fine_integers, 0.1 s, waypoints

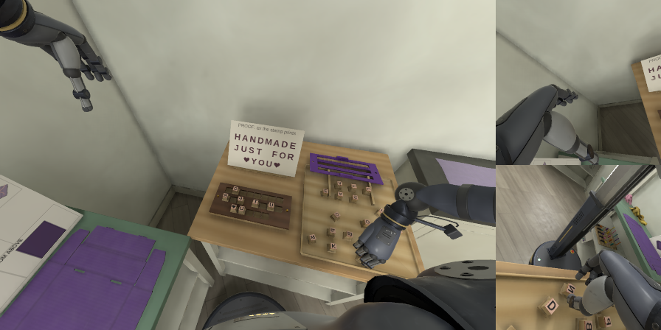R 203 -397 55, 0 0 -100, -61 79 0, 17, tips 14 24 124, 15 69 126, 6 43 74, -10 40 66, -22 39 60. L 537 203 474, 0 0 -100, -100 0 0, 96, tips 15 12 123, 21 -106 124, 4 -106 125, -13 -107 122, -28 -104 102. Base. Camera 125 -16 665, 63 -13 -77, -21 -98 0
20277,-39660,5550,-10117,29741,-14,1707,1449,2409,12437,1476,6917,12556,647,4316,7419,-972,4035,6603,-2161,3942,5975,53673,20267,47436,22219,-22205,-5,9600,1509,1198,12309,2107,-10566,12423,400,-10620,12529,-1252,-10689,12155,-2813,-10439,10221,0,0,0

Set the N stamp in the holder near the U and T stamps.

20393,-39582,4465,-10132,29735,-18,1064,1499,2809,12387,1527,6567,12506,634,4361,7373,-973,4036,6607,-2127,3949,5832,53674,20271,47438,22223,-22207,-7,9600,1510,1197,12309,2107,-10566,12423,400,-10620,12529,-1252,-10689,12155,-2813,-10439,10221,0,-2,4
